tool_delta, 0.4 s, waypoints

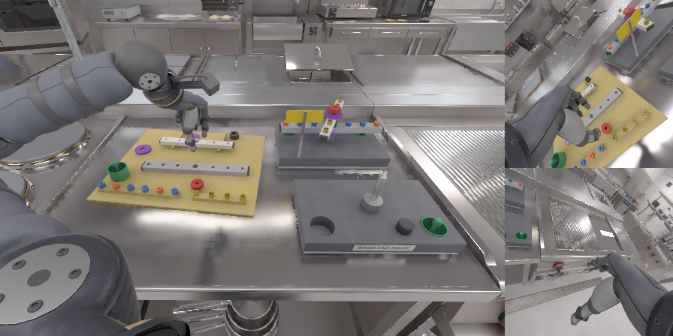R 516 148 3, 0 100 0, 66 0 75, 96, tips 15 -12 123, 21 106 124, 4 106 125, -13 107 122, -28 104 102. L -125 313 486, 0 100 0, -27 0 -96, 28, tips 15 -17 124, 15 -76 125, 6 -43 74, -10 -40 66, -21 -39 60. Base. Head 41 39. Camera 498, 0 64 77, 100 0 0

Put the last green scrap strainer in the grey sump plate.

R500500500 L352502538500499483501t500500500i500500500m500500500r500500500l501500499 B500500500
